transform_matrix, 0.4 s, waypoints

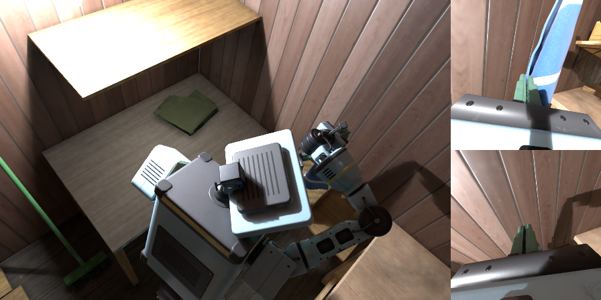R 575 -176 572, 90 -30 -30, -31 -95 1, 3. L 590 -122 348, 76 -64 14, -64 -77 -1, 3. Base. Camera -352 -215 1446, 50 30 -81, 63 -77 11
right matrix: 0.290 -0.312 0.905 0.575 -0.089 -0.950 -0.299 -0.176 0.953 0.006 -0.303 0.572; gripper: 0.003
left matrix: -0.108 -0.642 0.759 0.590 0.082 -0.767 -0.637 -0.122 0.991 -0.007 0.135 0.348; gripper: 0.003
base: 0.000 0.000 0.000

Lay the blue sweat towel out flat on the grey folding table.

right matrix: 0.246 -0.195 0.950 0.567 0.035 -0.977 -0.209 -0.172 0.969 0.085 -0.233 0.571; gripper: 0.005
left matrix: -0.138 -0.639 0.757 0.582 -0.031 -0.761 -0.648 -0.102 0.990 -0.113 0.085 0.359; gripper: 0.000
